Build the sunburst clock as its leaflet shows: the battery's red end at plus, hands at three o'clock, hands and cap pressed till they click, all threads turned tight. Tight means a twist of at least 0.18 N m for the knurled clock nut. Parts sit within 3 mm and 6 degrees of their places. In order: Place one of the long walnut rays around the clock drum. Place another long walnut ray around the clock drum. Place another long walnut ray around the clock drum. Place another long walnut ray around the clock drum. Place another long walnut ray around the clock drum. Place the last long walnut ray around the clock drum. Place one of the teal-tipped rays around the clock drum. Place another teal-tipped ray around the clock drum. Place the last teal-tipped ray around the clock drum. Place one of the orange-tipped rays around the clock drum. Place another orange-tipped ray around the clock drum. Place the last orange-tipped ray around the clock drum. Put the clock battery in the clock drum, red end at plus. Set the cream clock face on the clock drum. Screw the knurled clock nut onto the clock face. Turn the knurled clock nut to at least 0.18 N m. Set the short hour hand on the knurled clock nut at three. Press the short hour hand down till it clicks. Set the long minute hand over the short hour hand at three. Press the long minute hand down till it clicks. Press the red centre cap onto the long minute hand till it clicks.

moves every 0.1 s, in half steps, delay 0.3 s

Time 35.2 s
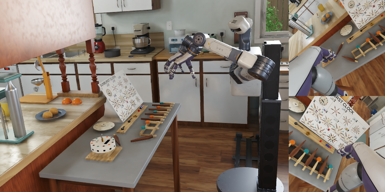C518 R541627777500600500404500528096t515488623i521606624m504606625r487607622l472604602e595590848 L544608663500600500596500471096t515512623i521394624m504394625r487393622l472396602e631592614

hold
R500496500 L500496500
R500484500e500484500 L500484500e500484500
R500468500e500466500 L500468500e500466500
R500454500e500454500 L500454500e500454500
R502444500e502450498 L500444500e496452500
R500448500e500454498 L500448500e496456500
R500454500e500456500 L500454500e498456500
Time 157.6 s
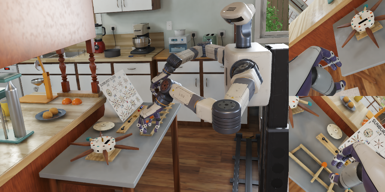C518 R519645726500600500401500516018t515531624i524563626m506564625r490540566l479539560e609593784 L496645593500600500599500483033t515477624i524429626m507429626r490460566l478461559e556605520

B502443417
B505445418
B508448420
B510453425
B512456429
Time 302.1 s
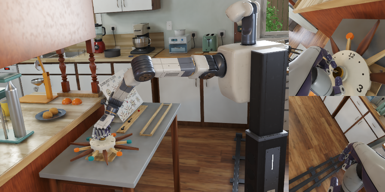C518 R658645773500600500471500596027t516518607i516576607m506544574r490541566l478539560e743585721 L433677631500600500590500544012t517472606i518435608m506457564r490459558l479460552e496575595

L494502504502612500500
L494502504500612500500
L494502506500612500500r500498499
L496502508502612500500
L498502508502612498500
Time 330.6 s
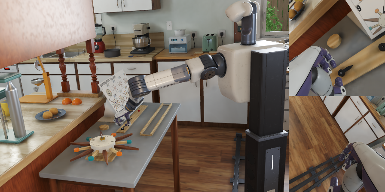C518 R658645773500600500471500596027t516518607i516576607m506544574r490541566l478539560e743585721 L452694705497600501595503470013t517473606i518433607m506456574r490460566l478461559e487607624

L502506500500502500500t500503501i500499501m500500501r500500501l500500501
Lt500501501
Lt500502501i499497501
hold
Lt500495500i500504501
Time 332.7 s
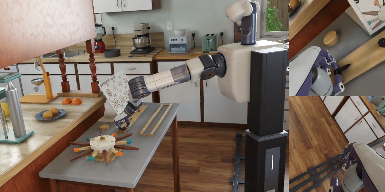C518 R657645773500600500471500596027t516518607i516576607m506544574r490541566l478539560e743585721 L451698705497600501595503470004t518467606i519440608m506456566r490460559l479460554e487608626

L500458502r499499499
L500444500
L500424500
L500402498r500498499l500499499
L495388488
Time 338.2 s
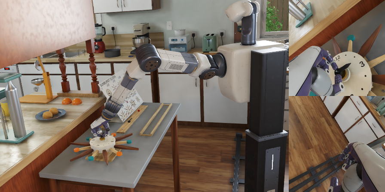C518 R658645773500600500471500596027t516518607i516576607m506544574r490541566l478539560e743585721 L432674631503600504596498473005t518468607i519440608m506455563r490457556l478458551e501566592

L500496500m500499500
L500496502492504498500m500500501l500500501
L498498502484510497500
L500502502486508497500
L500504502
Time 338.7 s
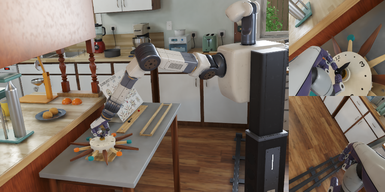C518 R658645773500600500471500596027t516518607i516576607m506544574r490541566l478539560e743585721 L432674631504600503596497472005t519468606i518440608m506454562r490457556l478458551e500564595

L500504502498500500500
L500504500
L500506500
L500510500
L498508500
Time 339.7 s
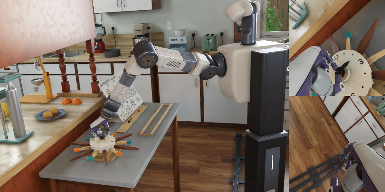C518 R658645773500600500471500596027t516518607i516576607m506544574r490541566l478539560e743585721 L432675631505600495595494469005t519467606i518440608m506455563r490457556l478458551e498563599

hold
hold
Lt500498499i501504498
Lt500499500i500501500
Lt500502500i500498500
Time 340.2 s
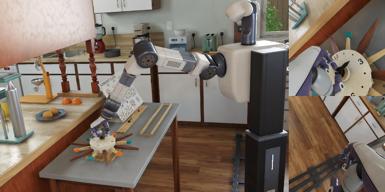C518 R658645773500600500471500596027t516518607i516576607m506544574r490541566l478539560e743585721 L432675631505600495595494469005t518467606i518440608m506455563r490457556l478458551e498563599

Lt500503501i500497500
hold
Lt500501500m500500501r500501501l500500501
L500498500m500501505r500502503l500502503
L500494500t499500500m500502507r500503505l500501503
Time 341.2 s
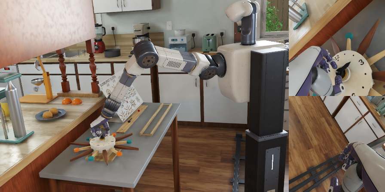C518 R657645774500600500471500596027t516518607i516576607m506544574r490541566l478539560e743585721 L431674631502600497595497469008t518470606i518436608m506457572r490460562l478460556e500564594

Lr500500502e500498500
Lr500500502l500500501
hold
hold
Ll501501501
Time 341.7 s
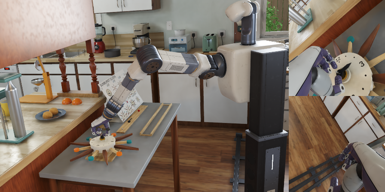C518 R657645773500600500471500596027t516518607i516576607m506544574r490541566l478539560e743584721 L431673632498600501595502468008t518470606i518436608m506457574r490460565l478460558e502567589

L502500504
L505500516
L508500526
L510504527
L509508523
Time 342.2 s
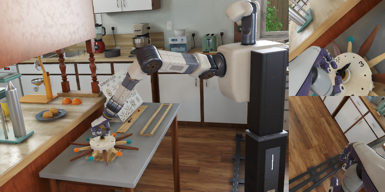C518 R657645773500600500471500596027t516518607i516576607m506544574r490541566l478539560e743585721 L432673633498600501595502468008t518470606i518436608m506457574r490460566l479461560e502567589

L507512514
L504512504
L504508498
L506502498
L506500498
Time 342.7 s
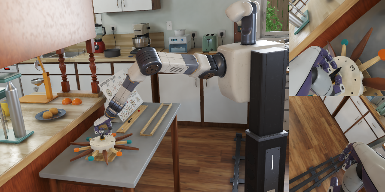C518 R657645773500600500471500596027t516518607i516576607m506544574r490541566l478539560e743584721 L434676637498600501595502468008t518470606i518436608m506457574r490460566l479461560e501570589

L506500498
hold
hold
hold
L498500502
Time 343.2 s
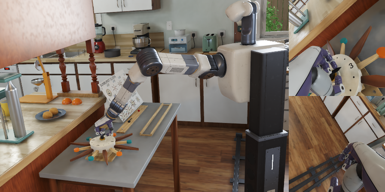C518 R658645773500600500471500596027t516518607i516576607m506544574r490541566l478539560e743585721 L435676637498600501595502468008t518470606i518436608m506457574r490460566l479461560e502570588

L496500502
L494500502
L494500502
L494500504
L494500504
L494500504
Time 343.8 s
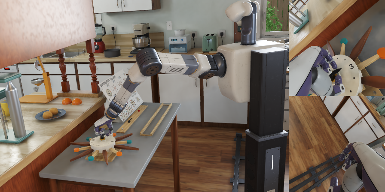C518 R658645773500600500471500596027t516518607i516576607m506544574r490541566l478539560e743585721 L434676637498600501595502468008t518470606i518436608m506457574r490460566l479461560e501570589

L494502502
L494502502
hold
L496500500
L498500500
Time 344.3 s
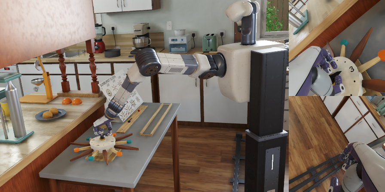C518 R658645773500600500471500596027t516518607i516576607m506544574r490541566l478539560e743585721 L433676638498600501595502468008t518470606i518436608m506457574r490460566l479461560e500570590

hold
hold
L502500500
L506498498
L506498496
L506498496
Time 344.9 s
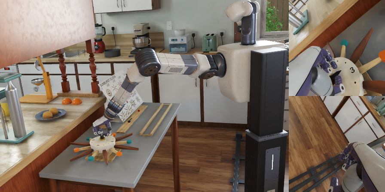C518 R658645773500600500471500596027t516518607i516576607m506544574r490541566l478539560e743585721 L432676638498600501595502468008t518470606i518436608m506457574r490460566l479461560e500570591

L506500498
L506500498
L506500498
L506498498
hold
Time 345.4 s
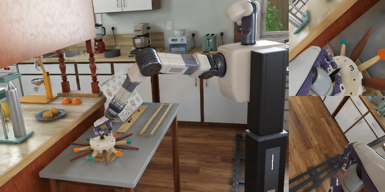C518 R658645773500600500471500596027t516518607i516576607m506544574r490541566l478539560e743585721 L434676637498600501595502468008t518470606i518436608m506457574r490460566l479461560e501570589

hold
hold
L500502500
hold
hold
hold
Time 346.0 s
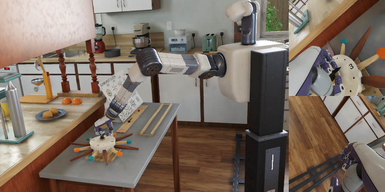C518 R658645773500600500471500596027t516518607i516576607m506544574r490541566l478539560e743585721 L435676637498600501595502468008t518470606i518436608m506457574r490460566l479461560e501570589

L502500500
hold
L502500498
hold
hold
hold
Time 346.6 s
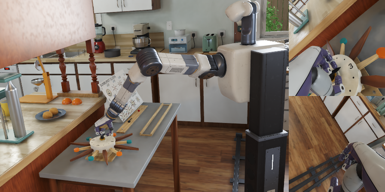C518 R658645773500600500471500596027t516518607i516576607m506544574r490541566l478539560e743585721 L435676637498600501595502468008t518470606i518436608m506457574r490460566l479461560e502570588

L496494498
L494490496
L489490489
L489492481
L486494475
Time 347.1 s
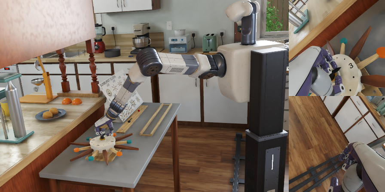C518 R657645773500600500471500596027t516518607i516576607m506544574r490541566l478539560e743584721 L435675637498600501595502468008t518470606i518436608m506457574r490460566l479461560e502569589

L487496479
L491498487498500500500
hold
hold
hold
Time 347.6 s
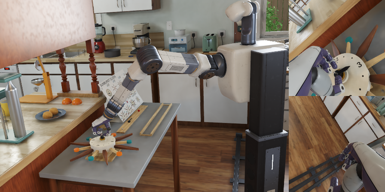C518 R657645773500600500471500596027t516518607i516576607m506544574r490541566l478539560e743584721 L431674632498600500595502468008t518470606i518436608m506457574r490460566l479461560e502567590

hold
Lt500495500i500506500
hold
hold
Lt500498500
hold
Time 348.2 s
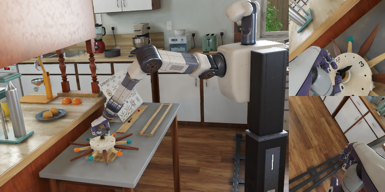C518 R658645773500600500471500596027t516518607i516576607m506544574r490541566l478539560e743584721 L432674632498600500595502468003t518467606i518440609m506457574r490460566l479461560e502567590

Lt500499500
Lt500500499i501504498r500500499l500500499
Lt500499500i500501500r500499500l500500499
Lt501498498i501504498r500500499
L500504500t500499500i500498500r500500501l500500501
L500506500
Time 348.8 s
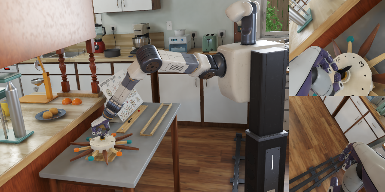C518 R658645773500600500471500596027t516518607i516576607m506544574r490541566l478539560e743585721 L432674632498600500595502468000t518464606i519444607m506457574r490460566l479461559e502567590

L500508500
L500506500
L500506500t500501501
L500508500i499500501
Lt500499500i500501500r500500499l500500499
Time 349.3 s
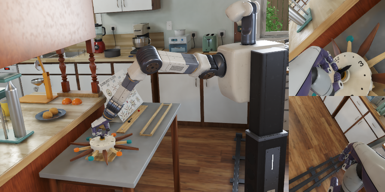C518 R658645773500600500471500596027t516518607i516576607m506544574r490541566l478539560e743584721 L432674632498600500595502468000t518463606i519443607m506457574r490460566l479461560e502568589

Lt500497499i500503499m500500498r500500497l500500498
Lt501494497i501506497m500500497l501500497
Li501505498m500500497r500500497
L498506500m500500497r500500497l501499497
L498508500t500498500i500501501m500500497r500500497
L498512500m500500497r500500497l500500498
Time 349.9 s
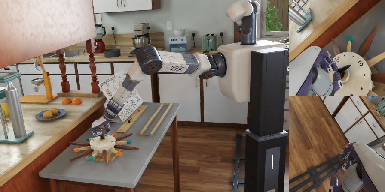C518 R658645773500600500471500596027t516518607i516576607m506544574r490541566l478539560e743585721 L432675632498600500595502468000t518461604i519446605m506457571r490460564l479461557e502568589

L498516500t500499501i500500501m500500497r500500497l500500498
L498522500t500500501i500499501m500500497r500499498
L498526500i500498502m500499499l500499499
L498530500t500501502i499498502m500500501r499499501l500499501
L498532500t500499501i500501501
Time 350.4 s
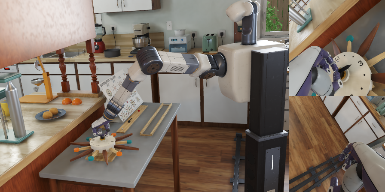C518 R658645773499600500471500596027t516518607i516576607m506544574r490541566l478539560e743584721 L432675632497600501595503469000t518461604i519446605m506457567r490460560l479460554e501569589

L498536500t500497500i500503500m500500499r500499500l500500499
L498538500t501494499i501505500m500499498r500499498l500500498
Lt501492499i501507499l500499498
L498534500t501491498i501508499m500499498r500499497l500499498
L498530500t501490498m500499498
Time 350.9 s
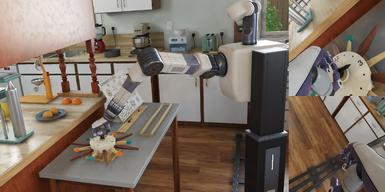C518 R659645773499600500471500596027t516518607i516576607m506544574r490541566l478539560e743584721 L432676632496600501595504469000t518461602i519445603m507456566r490458559l478459553e501571588

L498524500
L498520500t501491498m500500499
L498516500m500500499
L498512500t501492498i501507499
L498506500t501494498i501505499
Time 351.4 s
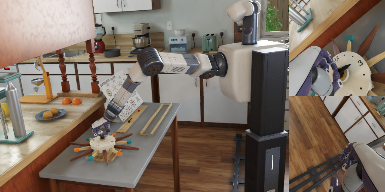C518 R658645773499600500471500596027t516518607i516576607m506544574r490541566l478539560e743585721 L432675632497600501595503469000t518460603i519445604m507455563r490458557l478458551e502570589

L498504500t501495499i501504499
L498504500t500497499i500502499
Lt500498500i499501500
Lt500499500i499500500m500500501
Lt500500501i499499501m500501502r500500501l501501501
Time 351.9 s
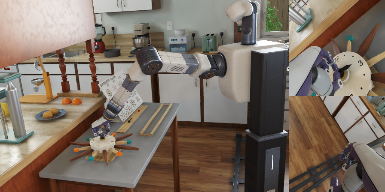C518 R658645773500600500471500596027t516518607i516576607m506544574r490541566l478539560e743585721 L432675632498600500595502468000t518461604i520446606m507455563r490458556l478458551e502568589

Lt500501501m500500502r500501502
L498492500m500500501r500500501l500500501
L498472500t500500499i500501500m500499499r500500499l500499499
L500442504t500502499i500499499
L505416514500502500500t500503499i500496499l500500499
L515418541500506500500t500507501i499492501m500502503r500501502l500502502
L523440577500510500500t500507502i499492502m500501506r500503504l501503503
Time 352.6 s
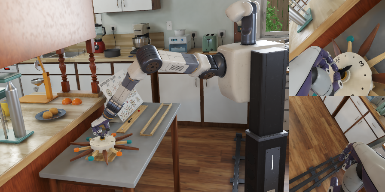C518 R657645773500600500471500596027t516518607i516576607m506544574r490541566l478539560e743584721 L431671631498600500595502468000t517462605i519445606m507455564r490458557l478458552e503563590

L530472602500512498500r500501506l501502505
L531490616502514500500t500503501m500500506
L536500622502514500500m500501505r500500503
L538500624502514500500m500501504r500500502l500500502
L538500622500514500500r500500502
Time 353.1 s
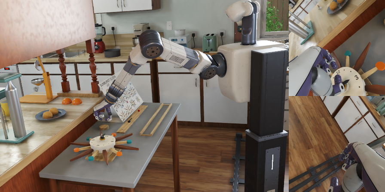C518 R658645773500600500471500596027t516518607i516576607m506544574r490541566l478539560e743584721 L437656648498600500592502462009t517470606i518436608m507456569r490460561l479461555e503553597

L538500628500516500500m500500501r500500502l500500502
L536500628500516500500r500500502
L536500626502516500500l500500502
L536500622502514500500
L538500626502516500500
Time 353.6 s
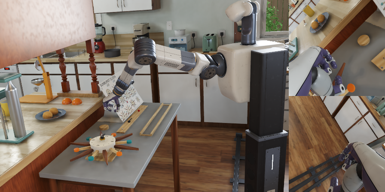C518 R658645773500600500471500596027t516518607i516576607m506544574r490541566l478539560e743584721 L447656684498600501586502449009t517470606i518436608m507457574r490460565l479461558e495566604

L538500626500516502500
L538502626500516502500
L533518618500512500500
L531538606502512500500
L525570585502510500500
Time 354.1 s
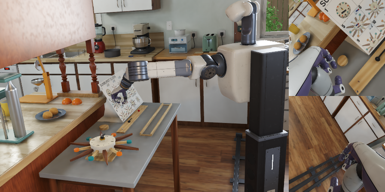C518 R658645773500600500471500596027t516518607i516576607m506544574r490541566l478539560e743584721 L455656713498600501579502438009t517470606i518436608m507457574r490460566l478461560e487596617

L515596553500506502500
L507612524500502502500
L504616508
L500598498
L500572498
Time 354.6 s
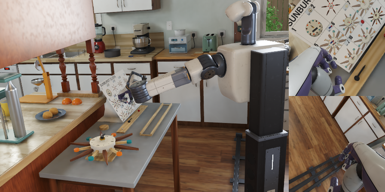C518 R658645773500600500471500596027t516518607i516576607m506544574r490541566l478539560e743584721 L461672734498600501574502432009t517470606i518436608m507457574r490460566l478461560e490620634

L500540500
L502518500
hold
hold
hold
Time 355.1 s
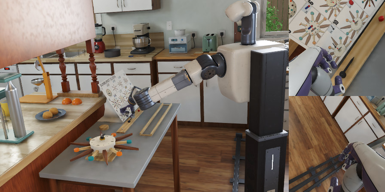C518 R657645773500600500471500596027t516518607i516576607m506544574r490541566l478539560e743584721 L461691734498600502573503432009t517470606i518436608m507457574r490460566l478461560e493627636

L494510500500502500500t500502500i499498500
L492520500500504500500
L492526500
L496526500500502500500
L498524500
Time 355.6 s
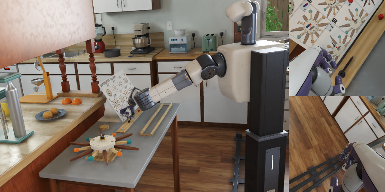C518 R658645773500600500471500596027t516518607i516576607m506544574r490541566l478539560e743585721 L460693734498600502572503431012t517472606i517434608m507457574r490460566l478461560e493628636

L498518500
L500510500
hold
hold
L500500500
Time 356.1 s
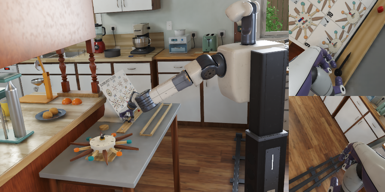C518 R658645773500600500471500596027t516518607i516576607m506544574r490541566l478539560e743584721 L460698734498600502572503431012t517472606i517434608m507457574r490460566l478461560e494630637

hold
Lt500495500i501505500
hold
Li501505500
Li500505500
Lt500503500i500501500
Lt500499498i500503498m500500499r500500499l501500499
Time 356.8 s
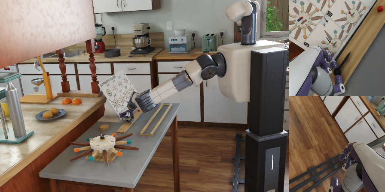C518 R658645773500600500471500596027t516518607i516576607m506544574r490541566l478539560e743584721 L460698734498600502572503431006t517468606i518438608m507457574r490460566l478461560e494630637

Lt501495497i501506496m500500497r500500497l501500497
Lt501492496i502508495
Lm500500497r500500497l501500497
Lt501492497i502509496m500500497r500500497l501500497
Lt500492497m500500497
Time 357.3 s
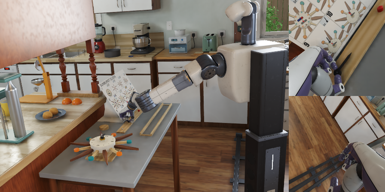C518 R657645773500600500471500596027t516518607i516576607m506544574r490541566l478539560e743585721 L460698734498600502572503431004t518468605i518440607m507457571r491460563l479461557e494630637

Lm500500497r500500497l500500498
Lm500500497r499500497l500500498
L500498500
L500484500i501510495m500500497r500499498l500499498
L500466500
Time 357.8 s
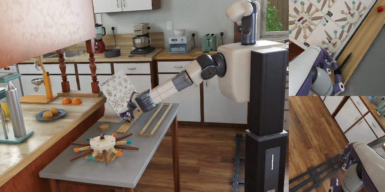C518 R658645773500600500471500596027t516518607i516576607m506544574r490541566l478539560e743584721 L460698734498600502572503431004t518467606i519440608m507457567r491460559l479461554e494630637

L500448500
L500434498t501492496m500499498r499499499l500499499e483464489
L500410498
L498390494500498500500
L493388476500490500500m500499500r500499499l500499499
